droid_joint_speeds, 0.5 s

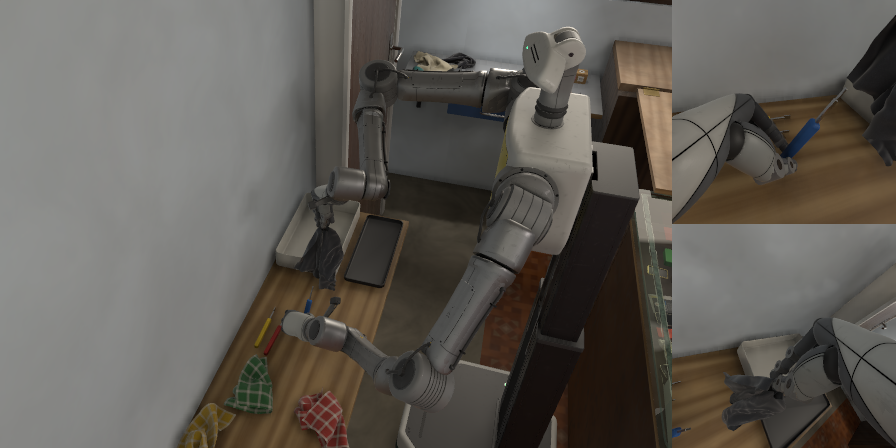R joints 88 18 -92 107 69 -107 158, 556 51 298, 0 0 -100, 65 -76 0, 0, tips 18 44 134, 26 54 136, 4 48 133, -11 50 131. L joints 19 48 -62 90 8 -13 93, 568 190 38, 1 -62 -79, -100 -1 0, 2, tips 16 -37 135, 17 -63 136, 7 -49 68, -11 -47 60. Torso joints 905. Base. Camera 178 1222 1371, 21 -72 -66, -96 -29 1

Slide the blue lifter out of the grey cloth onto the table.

[0.00, 0.00, 0.00, 0.00, 0.00, 0.00, 0.00, 1.00, 0.000, 0.000, 0.000, 0.000, 0.000, 0.000, 0.000, 0.000, 0.000, 0.000, 0.000, 0.000, 0.08, 0.14, -0.12, 0.16, -0.15, -0.33, 0.09, 1.00, 0.002, -0.012, -0.008, 0.003, 0.013, -0.010, 0.000, 0.000, 0.000, 0.000, 0.000, 0.000, 0.001, 0.000, 0.000, 0.000]
